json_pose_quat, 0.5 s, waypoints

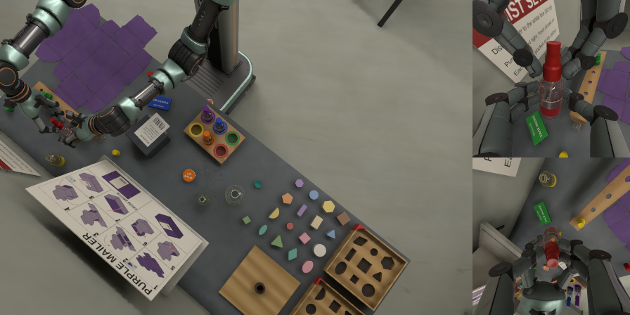R 696 20 264, 13 35 -93, -72 -61 -33, 20, tips 0 -19 145, 12 18 146, -12 18 145. L 696 43 222, 53 -66 -54, -85 -44 -30, 31, tips 0 24 145, 12 -25 146, -12 -24 146. Base. Camera 564 644 1303, -13 -10 -99, -62 78 0
{"right": {"position": [0.696, 0.020, 0.264], "rotation": [0.188, -0.897, 0.400, 0.012], "gripper": 0.020, "thumb": [0.000, -0.019, 0.145], "index": [0.012, 0.018, 0.146], "middle": [-0.012, 0.018, 0.145]}, "left": {"position": [0.696, 0.043, 0.222], "rotation": [0.128, 0.710, -0.514, 0.464], "gripper": 0.031, "thumb": [0.000, 0.024, 0.145], "index": [0.012, -0.025, 0.146], "middle": [-0.012, -0.024, 0.146]}, "base": [0.000, 0.000, 0.000]}

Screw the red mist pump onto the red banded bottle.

{"right": {"position": [0.694, 0.021, 0.265], "rotation": [0.175, -0.980, -0.053, -0.072], "gripper": 0.031, "thumb": [0.000, -0.025, 0.145], "index": [0.012, 0.024, 0.146], "middle": [-0.012, 0.023, 0.146]}, "left": {"position": [0.696, 0.042, 0.222], "rotation": [0.129, 0.710, -0.514, 0.464], "gripper": 0.016, "thumb": [0.000, -0.006, 0.131], "index": [0.012, -0.001, 0.137], "middle": [-0.012, 0.000, 0.137]}}
